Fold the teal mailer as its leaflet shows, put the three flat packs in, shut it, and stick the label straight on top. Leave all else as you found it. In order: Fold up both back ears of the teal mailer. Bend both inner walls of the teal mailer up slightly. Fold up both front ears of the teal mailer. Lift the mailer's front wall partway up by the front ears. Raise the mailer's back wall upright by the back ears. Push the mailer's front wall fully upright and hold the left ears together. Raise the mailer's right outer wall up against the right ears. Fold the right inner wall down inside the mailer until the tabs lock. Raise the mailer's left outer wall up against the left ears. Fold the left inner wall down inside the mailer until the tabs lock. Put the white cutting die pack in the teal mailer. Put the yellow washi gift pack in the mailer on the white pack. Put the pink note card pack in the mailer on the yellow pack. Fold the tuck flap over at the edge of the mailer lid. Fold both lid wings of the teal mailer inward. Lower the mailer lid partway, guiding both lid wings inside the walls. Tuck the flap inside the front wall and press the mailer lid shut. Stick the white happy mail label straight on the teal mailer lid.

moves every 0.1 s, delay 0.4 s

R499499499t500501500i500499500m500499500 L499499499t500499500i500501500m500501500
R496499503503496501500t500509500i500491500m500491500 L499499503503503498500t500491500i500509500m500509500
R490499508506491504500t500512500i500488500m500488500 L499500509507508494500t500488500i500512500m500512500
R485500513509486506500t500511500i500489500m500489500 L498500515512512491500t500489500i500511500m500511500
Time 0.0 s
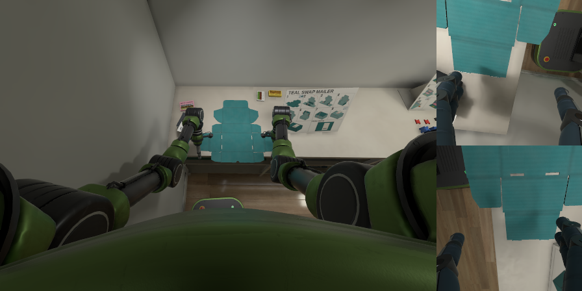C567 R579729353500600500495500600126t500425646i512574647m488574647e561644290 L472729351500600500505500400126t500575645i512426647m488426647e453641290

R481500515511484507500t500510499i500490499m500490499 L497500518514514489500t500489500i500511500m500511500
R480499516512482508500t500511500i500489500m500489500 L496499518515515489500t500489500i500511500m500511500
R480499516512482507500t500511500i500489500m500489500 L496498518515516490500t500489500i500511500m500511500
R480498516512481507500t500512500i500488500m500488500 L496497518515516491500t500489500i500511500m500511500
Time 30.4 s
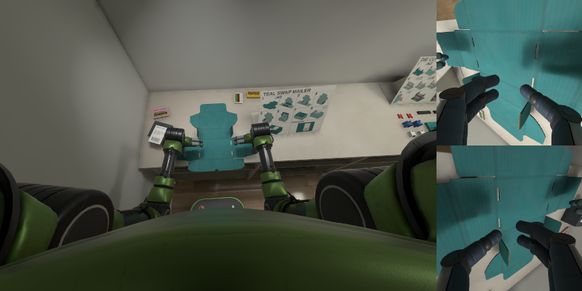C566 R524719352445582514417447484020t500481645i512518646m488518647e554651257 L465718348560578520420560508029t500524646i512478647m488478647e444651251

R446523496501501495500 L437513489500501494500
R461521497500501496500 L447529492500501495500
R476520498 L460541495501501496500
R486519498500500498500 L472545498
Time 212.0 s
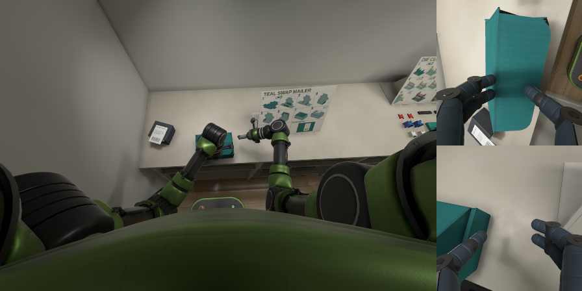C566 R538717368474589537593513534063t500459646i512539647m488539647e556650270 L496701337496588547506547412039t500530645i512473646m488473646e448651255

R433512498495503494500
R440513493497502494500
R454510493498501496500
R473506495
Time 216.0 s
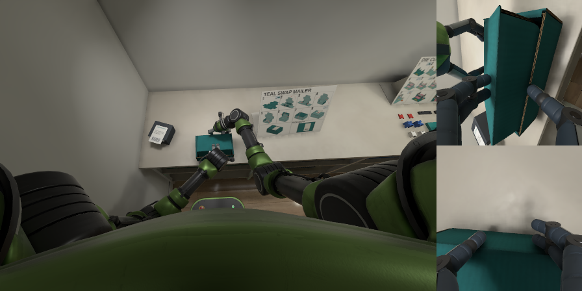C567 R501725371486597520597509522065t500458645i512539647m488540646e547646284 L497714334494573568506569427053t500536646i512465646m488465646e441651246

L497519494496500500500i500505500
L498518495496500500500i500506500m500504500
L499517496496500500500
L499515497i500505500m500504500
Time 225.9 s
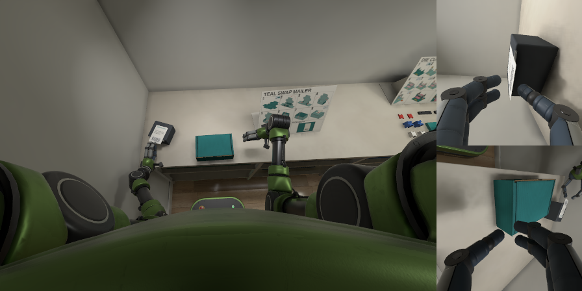C566 R540707352431572506428433485014t500484646i512515647m488515647e555651261 L407722349508506599499600494023t500521646i512480646m488480647e451651242

hold
Lt500496500i500504500m500505500
Lt500495500i500505500
Lt500495500m500506500
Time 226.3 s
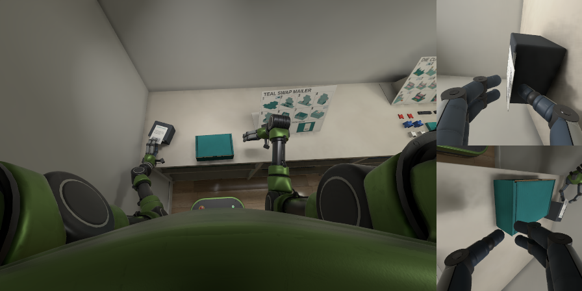C566 R540707352431572506428433485014t500484646i512515647m488515647e555651260 L407723354508505600500600495023t500521646i512480646m488480647e447651246

Lt500495500i500505500m500506500
Lt500495500i500505500m500506500
Lt500495500i500505500m500506500
Lt500495500i500505500m500506500
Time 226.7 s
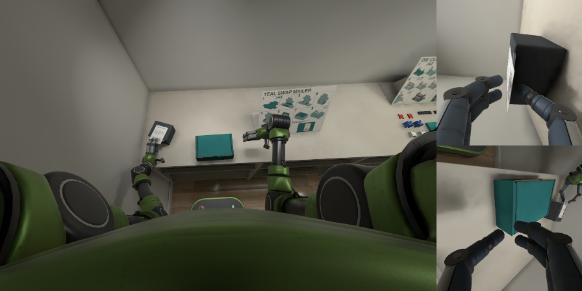C566 R540707352431572506428433485014t500484646i512515647m488515647e555651261 L407723355508505600500600495015t500517646i512484646m488484647e447651246

Lt500495500i500505500m500506500
Lt500495500i500505500m500505500
Lt500496500i500505500
Lt500497498i500501499m500503498
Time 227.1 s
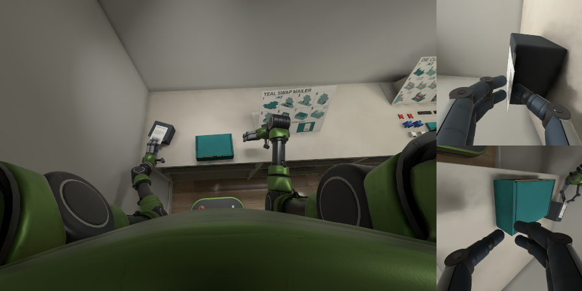C566 R540707352431572506428433485014t500484646i512515647m488515647e555651261 L407723355508505600500600495003t500511646i512489647m488491647e447651246

Lt500495497i500503498m500506497
L500499500
L500495498t500493498i500504499m500506498
L500490496t500494498
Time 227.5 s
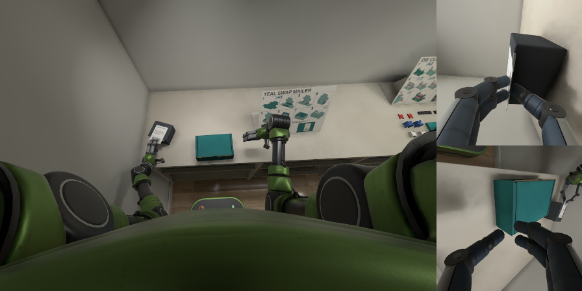C566 R540707352431572506428433485014t500484646i512515647m488515647e555651261 L407723355508505600500600495000t500508646i512493647m488493648e447651246

L499486494
L499484493m500507497
L499482491i500504498
L499480490m500505498
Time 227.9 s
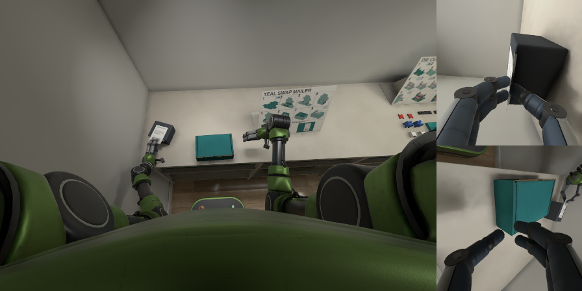C566 R540707352431572506428433485014t500484646i512515647m488515647e555651260 L407722354508505600500600495000t500508646i512493646m488493647e447651245

L499476484
L499471480
L499468476
L499469477
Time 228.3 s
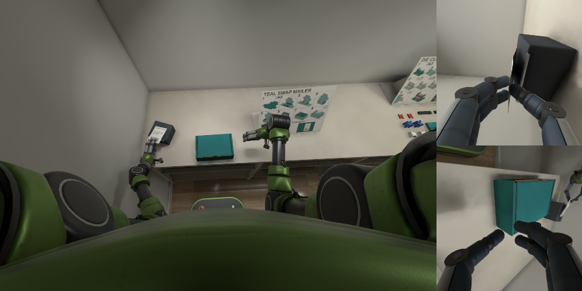C566 R540707352431572506428433485014t500484646i512515647m488515647e555651261 L407716352508505600500600495000t500507646i512493647m488494647e451651242

L500478483
L500488491
L500495496
hold
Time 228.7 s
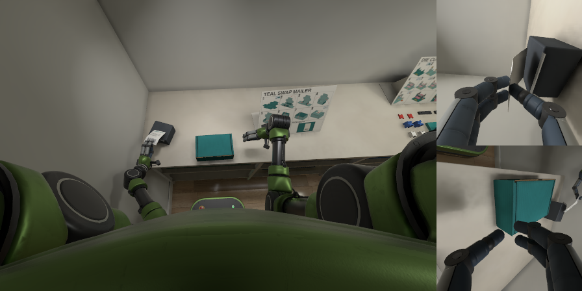C566 R540707352431572506428433485014t500484646i512515647m488515647e555651261 L406707346508506600500600494000t500507646i512493647m488494647e457649236

hold
hold
L513494503496501499500
L527489507490502497500
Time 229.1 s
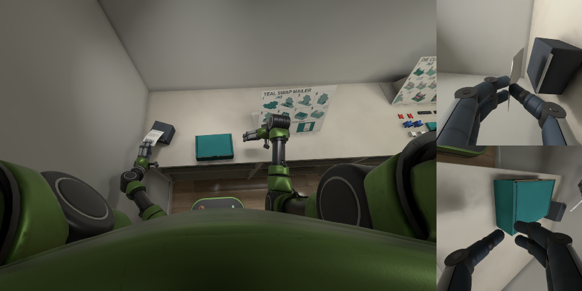C566 R540707352431572506428433485014t500484646i512515647m488515647e555651261 L406704344508505600500600495000t500507646i512493647m488494647e459649235

L543482512485503494500
L552479514481503493500
L556477515479504492500
L558477514478503493500
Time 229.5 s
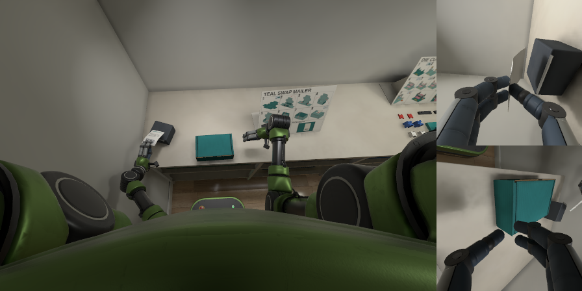C566 R540707352431572506428433485014t500484646i512515647m488515647e555651261 L410703345509509599501600491000t500507646i512493647m488494647e460649233

L559479512478501497500
L560481509479498502500
L561483505480496507500
L561485502483494510500
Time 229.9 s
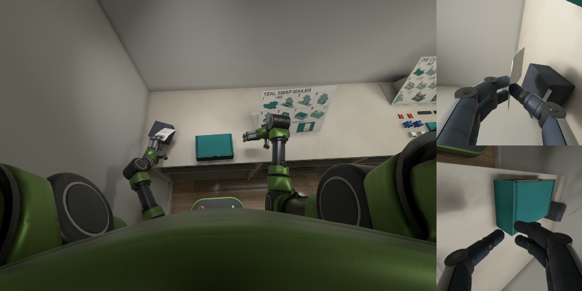C566 R540707352431572506428432485014t500484646i512515647m488515647e555651261 L425697349514527595507596472000t500507646i512493647m488494647e457648227

L561489499489492513500
L560494497496490515500
L559499495503489516500
L558504493509488515500
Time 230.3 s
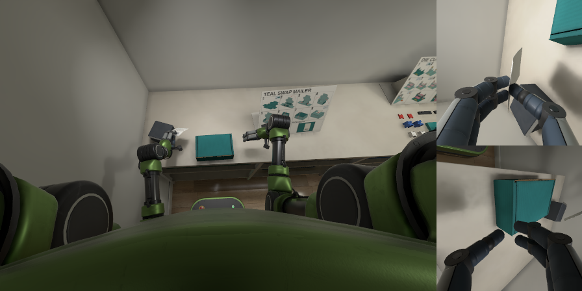C566 R540707352431572506428433485014t500484646i512515647m488515647e555651261 L447692352509551585505585448000t500507646i512493647m488494647e445649227

L556506490513489512500
L554508487517490508500
L551510484519492503500
L549511481522494500500
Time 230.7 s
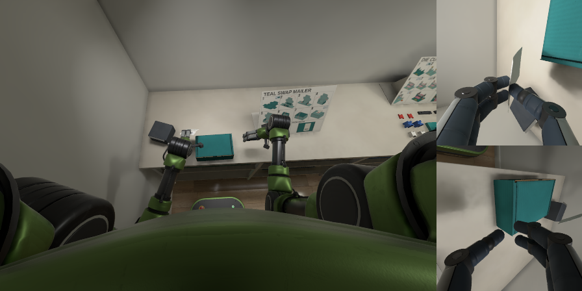C566 R540707352431572506428433485014t500484646i512515647m488515647e555651261 L465691351489552585497585447000t500507646i512493647m488494647e438650234

L548513479523495497500
L548513478523496496500
L546512478522496495500
L541511480520497496500
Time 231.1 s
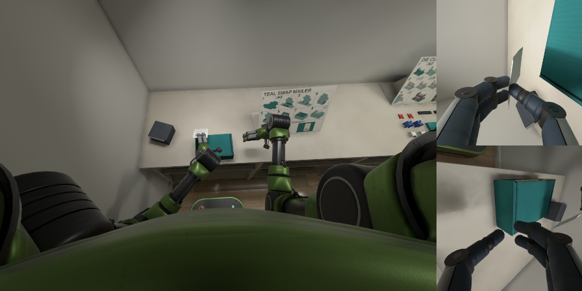C566 R540707352431572506428433485014t500484646i512515647m488515647e555651261 L481694347477534591495593464000t500507646i512493647m488494647e435650240

L528507486514498497500
L515504492
hold
hold
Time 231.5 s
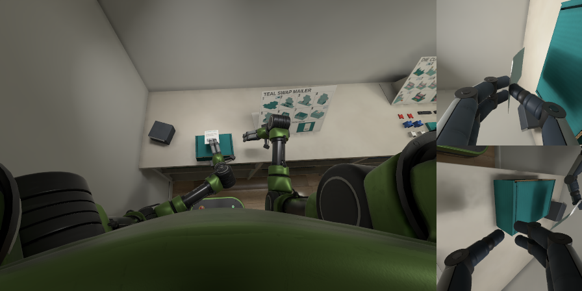C566 R540707352431572506428433485014t500484646i512515647m488515647e555651261 L495697341473513595499599486000t500507646i512493647m488494647e438651245

hold
hold
hold
hold
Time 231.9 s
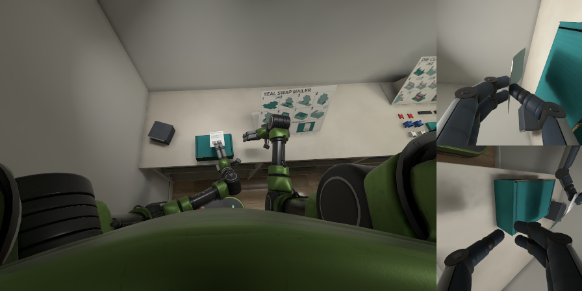C566 R540707352431572506428432485014t500484646i512515647m488515647e555651261 L500699339472505596501600495000t500507646i512493647m488494647e442651248

L499499499
hold
hold
L499500499
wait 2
L499508499
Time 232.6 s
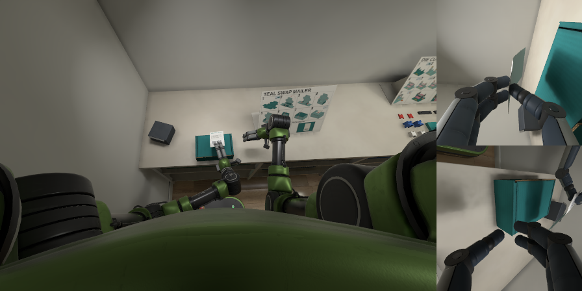C566 R540707352431572506428432485014t500484646i512515647m488515647e555651261 L500698339472505596501600495000t500507646i512493647m488494647e442651248

L499517500499499500500
L498525500498499500500
R498500500t500505500i500496500m500496500 L499527500497499500500
R488499503498500500500i500495500m500495500 L499526500495500499500
R474499507495500500500t500506500i500495500m500495500 L499524500493500499500
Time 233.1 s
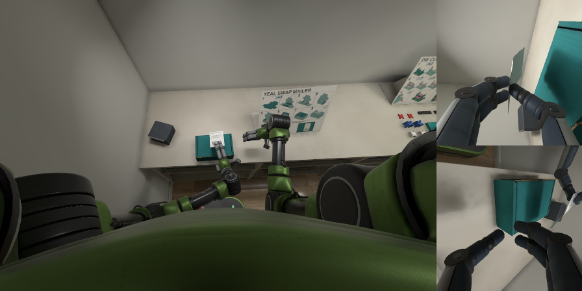C566 R540707352431572506428432485014t500484646i512515647m488515647e555651261 L500700339472505596501600495000t500507646i512493647m488494647e442651248

R459499512492500499500t500506500i500495500m500495500 L498519499488500499500
R447499516490500499500t500506500i500495500m500495500 L499514499483500499500i500505498m500504499
R441500519490499499500i500495500m500495500 L499510498480500498500
R438502518490499499500t500503499i500498499m500497499 L500508498478500498500
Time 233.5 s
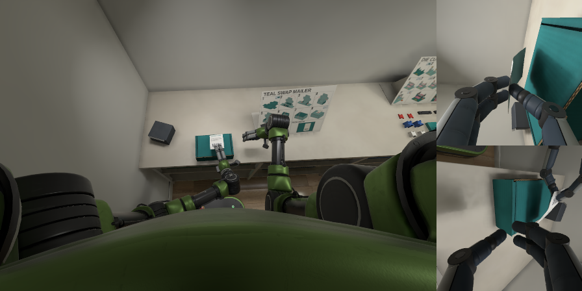C566 R537707353431572504428432486005t500489646i512511647m488511647e555651262 L499709339472510595502600490000t500507646i512493647m488494647e445651250

R439509513492500499500t500511494i500492496m500491496 L500507498478500498500
R441517506495500500500t500518490i500486493m500486493 L500506498478500498500
R449523501t500520488i500484492m500484492 L501506498478500498500
R458525498499500500500t500512494i500490496m500490496 L501506498479500498500
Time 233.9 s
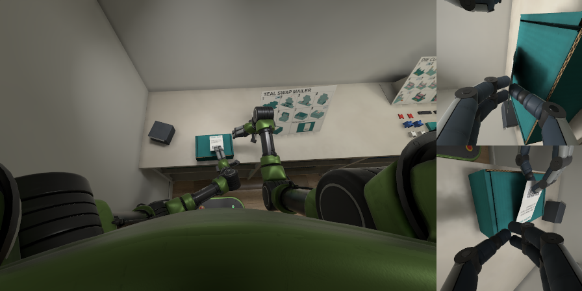C566 R520707359432573496427432493000t500494646i512506647m488506647e552649274 L499714339472529591503596471000t500507646i512493646m488494648e446651250

R472523497t500505498i500495499m500495498 L501504499484500498500
R484521497t500498501i500501501m500501501 L500502499
R493519498
R498517499t500499500
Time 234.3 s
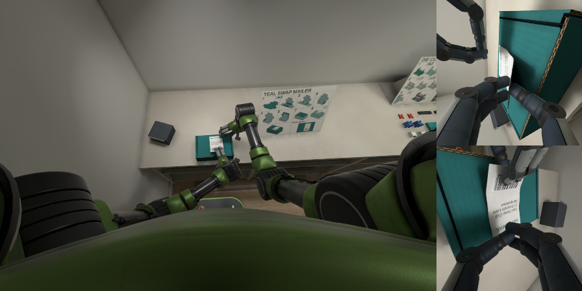C567 R502714360432573492427432497000t500499643i512503645m488503645e548647281 L500717338472551582505586448000t500507646i512493646m488494648e447651251

Rm500500499
R500508498t500506496i500492496m500492496
Rt500512492i500484492m500484492
R499504498t500516490i500481490m500481490
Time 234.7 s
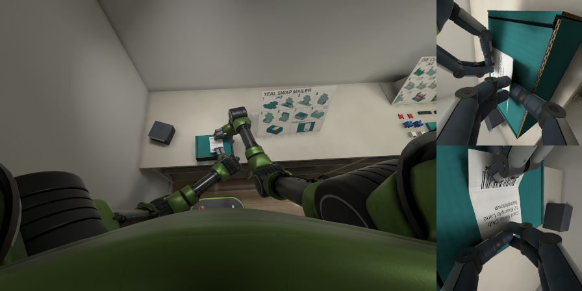C566 R498720360432573492427432497000t500499643i512506646m488506647e546647283 L499718338473558577506581442000t500508646i512494646m488494648e448651252

R499496496t500512493i500485493m500483492
R500489492t500508496i500489495m500487494
R501488483t500504498i500492496m500491496
R502490475t500503499i500494497m500493497
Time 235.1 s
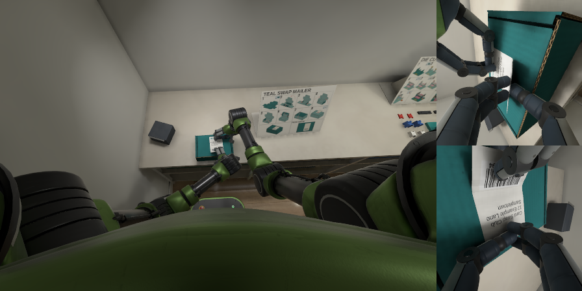C566 R498721361432573493427432496000t500503640i512505646m488506646e546647284 L499718338473558577506581442000t500508646i512494646m488494648e448651253

R502499476t500505498i500492497m500492497
R502507482t500506497m500491496
R501512491t500507497i500491496m500490496
R500514495t500501500i500496498m500495498
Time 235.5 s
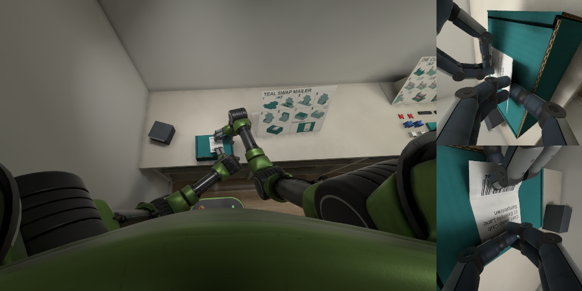C567 R498718357432573492427432497000t500502641i512504645m488504645e547647280 L500718338473558577506581442000t500507646i512494646m488494648e448651252

R500511497t500496502i500501500m500500499
Rm500499500
Rt500498501i500498499m500497499
Ri500496498
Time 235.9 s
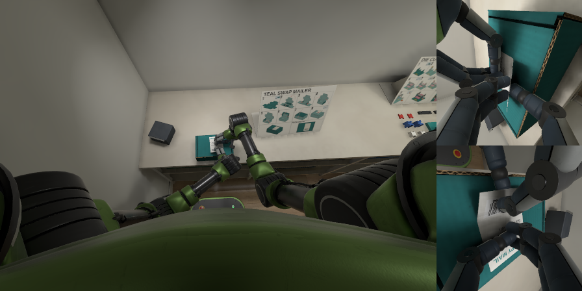C566 R499720352432573492427432497000t500501642i512504646m488504646e548649275 L499718338473558577506581442000t500508646i512494646m488494648e448651253

hold
Rt500498502m500495499 Lm500505497
L500498499t500497499i500502499m500503499
L500496499t500499500i500501500m500500501
L500495499t500502500i500498500m500498500
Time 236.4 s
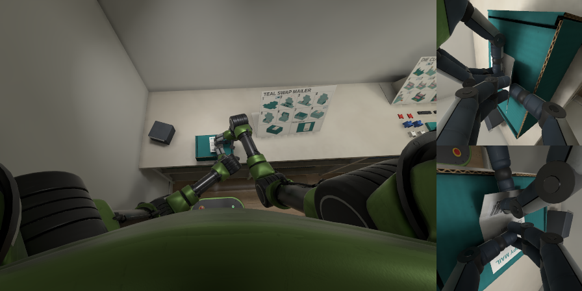C566 R499721353432573493427432496000t500502641i512506646m488507646e548649275 L499718338473558577506581442000t500508646i512494646m488494648e448651253

L500494499t500503500i500497500m500497500
L500495499t500503499i500495500m500496499
L500496499t500506498i500492500m500490499
Lt500506498i500493500
Lt500505498m500494499
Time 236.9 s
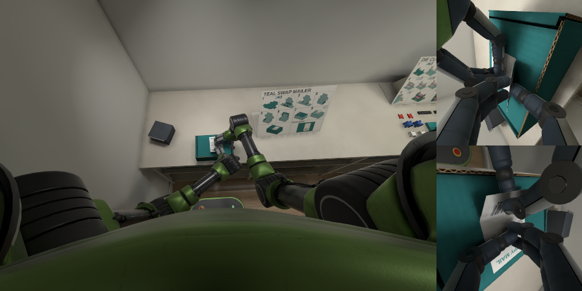C566 R499721353432573493427432496000t500503642i512506646m488507646e548649275 L499717338473558577506581442000t500510647i512493646m488493648e448651253

L500498496t500504498i500495500m500496500
L500498492
L500497489
L500497486t500499499
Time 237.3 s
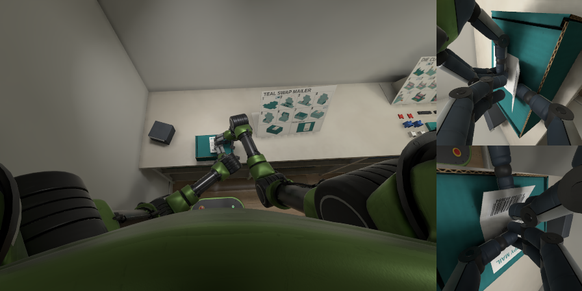C566 R499721353432573493427432496000t500503642i512506646m488507646e548649275 L499716339473558577506581442014t500518646i512487646m488486647e448651253

L501496482t500501499i500497500m500498500
L501496479t500500499i500498500
L502496476t500499499
L502496473t500497499m500499500
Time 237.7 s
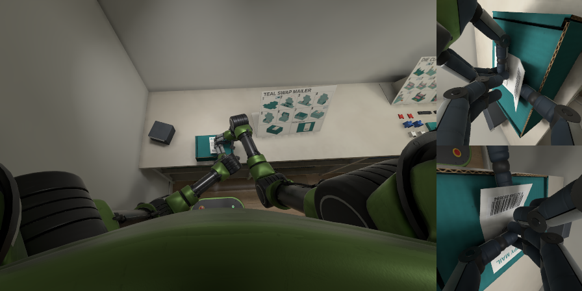C566 R499721352432573493427432496000t500503642i512506646m488508647e548649274 L499716338473557578506581442023t500523645i512482646m488482647e447651252

L503495470
L502494465t500495498
L502494468
L501495477t500494498
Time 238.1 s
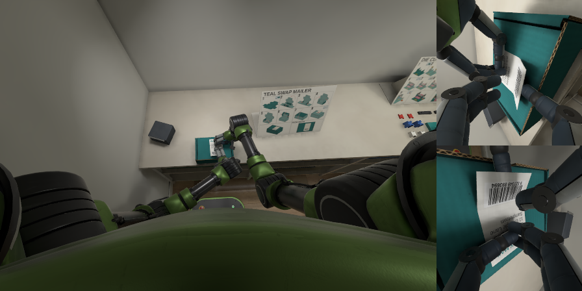C566 R499721352432573493427432496000t500504641i512507646m488509647e548649275 L500715333473557578506581442027t500525646i512480646m488481647e445651250

L500497486
Lt500500501
hold
hold
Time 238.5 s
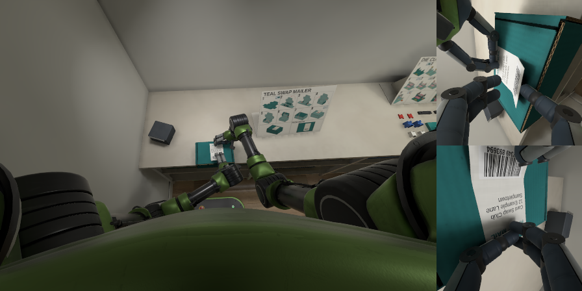C566 R499721352432573493427432496000t500504641i512509647m488509647e548649275 L501714324473557578506581442024t500522645i512480646m488480647e441651248

hold
L500500500
L501500500
hold
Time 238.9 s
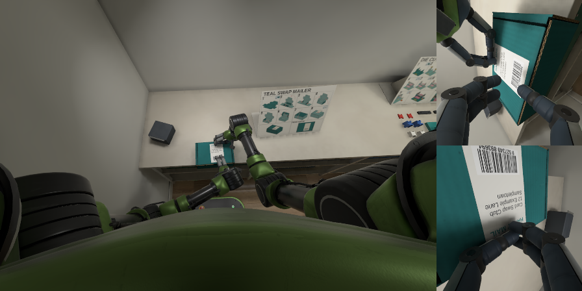C566 R499721353432573493427432496000t500504641i512508647m488509647e548649276 L501713322473557577506581442023t500521645i512480646m488480647e441651248

L501500501
hold
hold
hold
R500494499 L496504490503506497500t500496500i500504500m500505500
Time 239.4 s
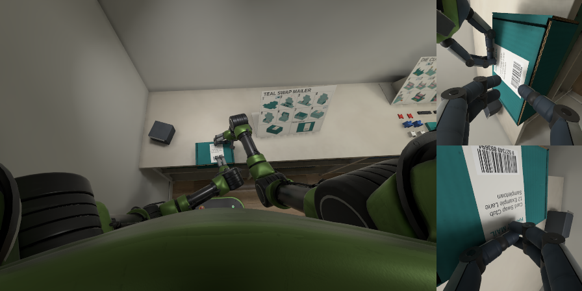C566 R499721353432573493427432496000t500504641i512508647m488509647e548649276 L501713322473558577506581442024t500521645i512480646m488480647e441651248

R500484498 L492508480506511495500t500495500
R500480493i500494498 L489512472509515493500t500495500i500504500m500506500
R500481486m500495498 L489515471510515492500t500495500i500504500m500506500
R501485481t500501500i500495498m500495498 L492524473507512494500t500495500i500504500
R502489480t500501500i500495498m500495498 L495534479i500504500
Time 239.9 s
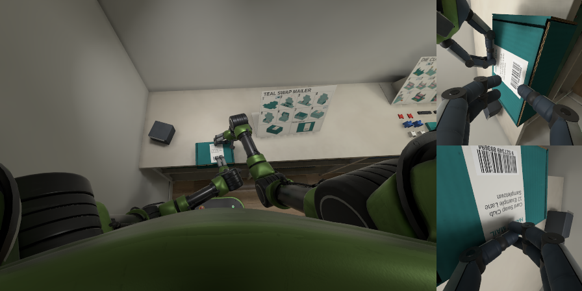C566 R499720352432573492427432497000t500502642i512506646m488506647e548649274 L500714319478556580505582443018t500518645i512483646m488483647e437651245

R502493486m500494498 L498538491t500497499m500503499
R501497492500501501500i500495498 L499536503t500499500i500502500m500501500
Rt500499501i500496499m500496498 L500527512
Rt500496502i500499500m500498499 L499518515
